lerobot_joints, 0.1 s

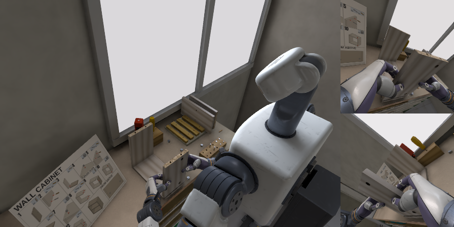R joints -14 25 -35 101 -28 22 130, 362 18 137, 2 100 4, 100 -2 1, 10, tips 16 34 124, 21 58 125, 7 58 125, -11 43 56, -22 42 51. L joints -15 55 -31 120 78 -8 27, 362 116 136, 0 -89 -46, -100 0 0, 9, tips 19 -33 124, 25 -58 125, 8 -58 125, -10 -43 56, -22 -42 51. Torso joints 919. Base. Camera -71 545 1031, 54 -55 -64, -69 -73 4
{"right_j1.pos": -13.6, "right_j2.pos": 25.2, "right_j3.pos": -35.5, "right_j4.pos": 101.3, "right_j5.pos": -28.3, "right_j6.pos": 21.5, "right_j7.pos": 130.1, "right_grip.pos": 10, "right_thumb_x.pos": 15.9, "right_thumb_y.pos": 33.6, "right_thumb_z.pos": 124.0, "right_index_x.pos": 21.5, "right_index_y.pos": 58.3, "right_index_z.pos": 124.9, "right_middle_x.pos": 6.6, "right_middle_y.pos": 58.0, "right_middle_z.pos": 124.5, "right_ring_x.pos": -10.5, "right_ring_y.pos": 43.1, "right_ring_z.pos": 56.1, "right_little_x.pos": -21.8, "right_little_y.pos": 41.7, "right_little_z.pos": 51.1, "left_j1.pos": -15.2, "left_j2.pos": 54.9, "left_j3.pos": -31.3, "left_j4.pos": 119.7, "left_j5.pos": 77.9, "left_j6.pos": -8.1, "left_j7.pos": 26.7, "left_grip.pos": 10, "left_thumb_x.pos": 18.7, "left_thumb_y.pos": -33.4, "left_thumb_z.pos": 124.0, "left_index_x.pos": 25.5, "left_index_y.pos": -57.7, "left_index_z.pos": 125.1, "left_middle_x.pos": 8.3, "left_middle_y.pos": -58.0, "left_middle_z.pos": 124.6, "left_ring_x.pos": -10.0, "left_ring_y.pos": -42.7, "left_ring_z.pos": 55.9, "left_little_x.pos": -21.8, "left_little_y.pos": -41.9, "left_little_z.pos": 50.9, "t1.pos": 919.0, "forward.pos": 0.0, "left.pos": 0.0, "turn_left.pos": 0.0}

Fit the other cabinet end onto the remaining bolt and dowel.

{"right_j1.pos": -13.2, "right_j2.pos": 24.9, "right_j3.pos": -35.6, "right_j4.pos": 100.1, "right_j5.pos": -28.3, "right_j6.pos": 21.8, "right_j7.pos": 130.0, "right_grip.pos": 0, "right_thumb_x.pos": 21.8, "right_thumb_y.pos": 72.1, "right_thumb_z.pos": 103.8, "right_index_x.pos": 19.9, "right_index_y.pos": 40.0, "right_index_z.pos": 116.9, "right_middle_x.pos": 4.6, "right_middle_y.pos": 36.4, "right_middle_z.pos": 111.6, "right_ring_x.pos": -10.7, "right_ring_y.pos": 43.3, "right_ring_z.pos": 55.8, "right_little_x.pos": -22.0, "right_little_y.pos": 41.6, "right_little_z.pos": 51.6, "left_j1.pos": -13.9, "left_j2.pos": 54.9, "left_j3.pos": -33.5, "left_j4.pos": 118.3, "left_j5.pos": 79.8, "left_j6.pos": -7.3, "left_j7.pos": 24.8, "left_grip.pos": 0, "left_thumb_x.pos": 18.5, "left_thumb_y.pos": -72.0, "left_thumb_z.pos": 103.7, "left_index_x.pos": 19.8, "left_index_y.pos": -37.8, "left_index_z.pos": 116.2, "left_middle_x.pos": 4.9, "left_middle_y.pos": -39.9, "left_middle_z.pos": 114.9, "left_ring_x.pos": -10.1, "left_ring_y.pos": -43.0, "left_ring_z.pos": 55.8, "left_little_x.pos": -21.4, "left_little_y.pos": -41.9, "left_little_z.pos": 50.9, "t1.pos": 918.3, "forward.pos": 0.0, "left.pos": 0.1, "turn_left.pos": 0.0}
